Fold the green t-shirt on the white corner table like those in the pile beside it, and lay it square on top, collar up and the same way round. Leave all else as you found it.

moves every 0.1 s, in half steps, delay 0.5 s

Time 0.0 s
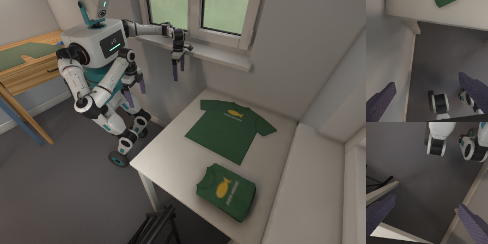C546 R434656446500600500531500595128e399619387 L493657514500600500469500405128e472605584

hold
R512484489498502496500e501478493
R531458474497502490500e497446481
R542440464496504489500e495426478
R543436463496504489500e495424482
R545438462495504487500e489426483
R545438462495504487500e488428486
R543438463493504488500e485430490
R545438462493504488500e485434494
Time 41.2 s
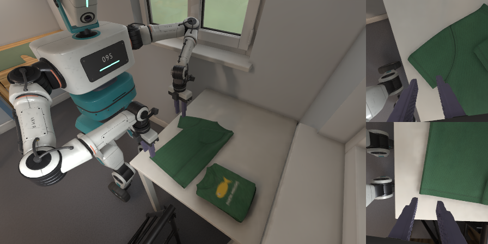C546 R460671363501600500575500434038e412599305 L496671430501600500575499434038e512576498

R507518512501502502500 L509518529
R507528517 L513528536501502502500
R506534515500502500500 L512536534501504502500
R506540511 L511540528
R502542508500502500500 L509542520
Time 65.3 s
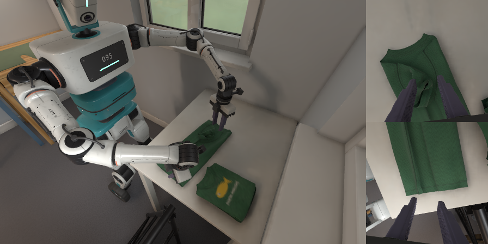C546 R485669339471591531532540414042e430596319 L545668403499600502551502414042e516579467

R499492485489526501500 L479502516496504497500
R499492485489526501500 L478504514497504499500e499492528
R500494484489528501500 L478506514497504499500e500494525
R499494482489528504500 L478506514496504497500e499498528
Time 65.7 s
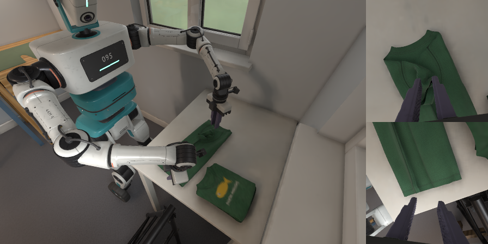C546 R484668336474592529518534408042e428595316 L541668405500600499549499413013e516579472

R498494483489530504500 L479508516496504497500e497500529
R499492485488530502500 L481506515496506500500
R499494482488530502500 L482508512496506500500
R499494482488532502500 L483510511496506497500
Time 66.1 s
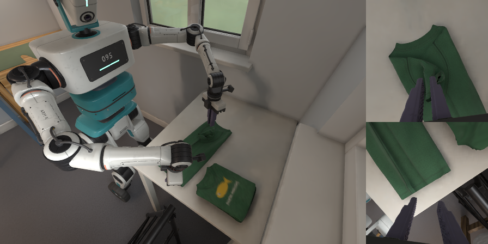C546 R484666333478594526497526403042e425594312 L536669409502600496547496412013e516578479

R499494482486532503500 L487510509496504497500
R499494482486532503500 L489508506495504498500
R498494483486534503500 L492510507495506498500
R499494485488534502500 L496512505
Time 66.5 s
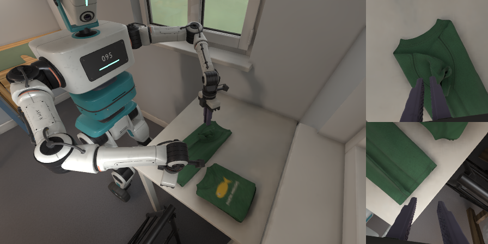C546 R484665329481596522477517404042e422592310 L532671412503600493543493410013e515578485

R500496484488532500500 L498512501499502498500
R499496482489532497500 L498512501
R499496485491532496500 L498512501
R500496487493532495500 L500512500
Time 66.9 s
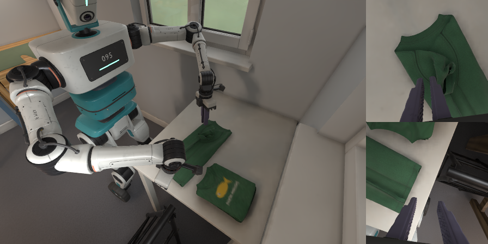C546 R484664326484597516453507412042e420590308 L530673413504599489539489409013e514579489

R500496487493532495500 L502514499
R498496488493530495500 L500516500
R498496488493528495500 L500516500
R500498487492528498500 L500514500
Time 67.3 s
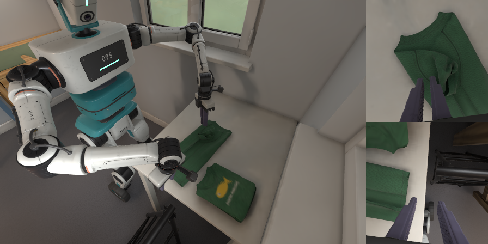C546 R483663322489599511432501426042e417589305 L530676414505599489538488408013e514580490

R500498488492526498500 L500514500
R500498491494524497500 L500514500
R498498492495522496500 L500512500
R498500492495520498500 L500512500
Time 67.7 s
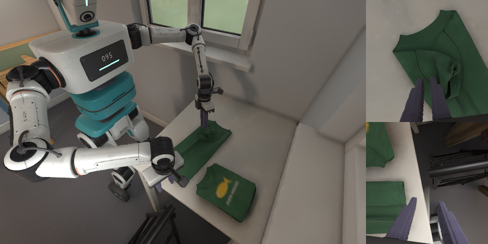C546 R483662319495600507415500447042e412588303 L530679414505599489539488409013e514582489

R499500494495520498500 L500512500
R500500496496516497500 L500510500e502498492
R500500496497508499500
hold
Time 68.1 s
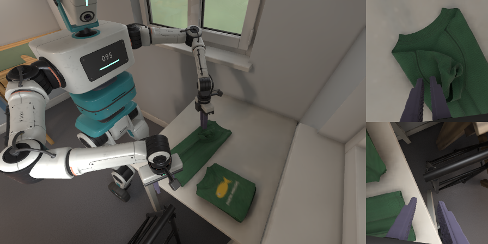C546 R483661317499600502407500463042e410588301 L530682414505599489538488408013e514583488

R500498500500500500500
hold
L500502500
L502510499
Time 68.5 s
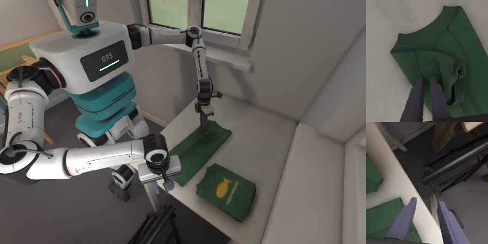C546 R483661316500600500404500472042e409588301 L530684414505599489538488408013e514583487

L502516499498500501500
L502516499
L502512499500500500509
hold
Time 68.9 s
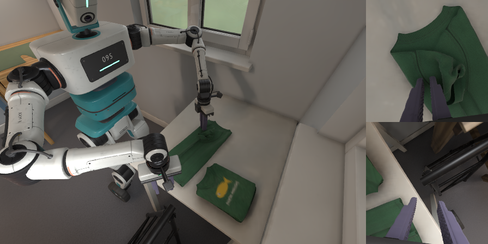C546 R483661316500600500404500472042e409588301 L530684414505599489539488409013e514583487

hold
hold
L498506501501500502509
L499506498
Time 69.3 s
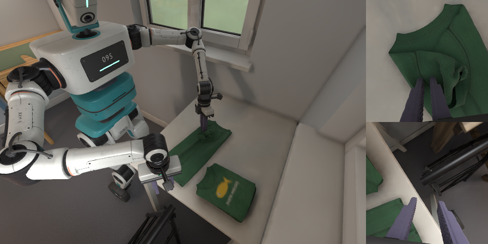C546 R483661316500600500404500472042e409588301 L530687413505599488538488409013e514585487

L501506497500500500509
L503504494
L503506494500500500509
L502504492
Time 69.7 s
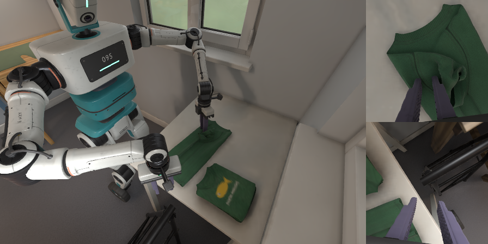C546 R483661316500600500404500472042e409588301 L530687413504599488539488409030e514585486

L503506494500500500508
L504506491
L502504492500500500509
L504504491
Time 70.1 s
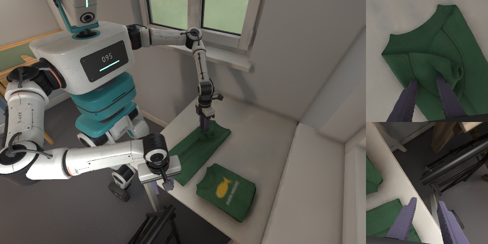C546 R483661316500600500404500472042e409588301 L531686411504599488539487409048e515585485

L503506494500500500509
L504504491
L502506492499500498508
L504504491
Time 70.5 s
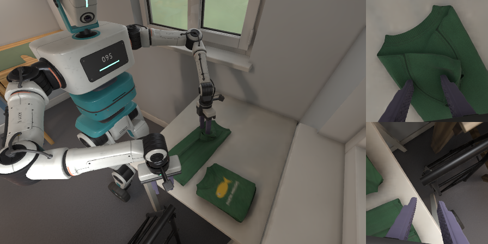C546 R483661316500600500404500472042e409588301 L532686409504599489539488409065e515585483

L503504494500500500509
L504504491
L502506492497500499508
L503504489
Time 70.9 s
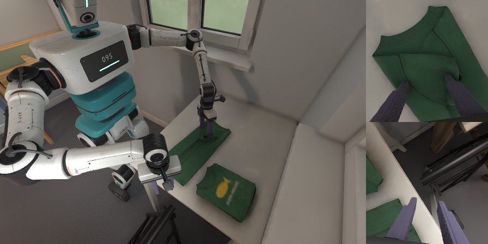C546 R483661316500600500404500472042e409588301 L533686407504599489539488409081e515586481

L504504491500500500509
L505504488
L504504491499500498509
L504504491
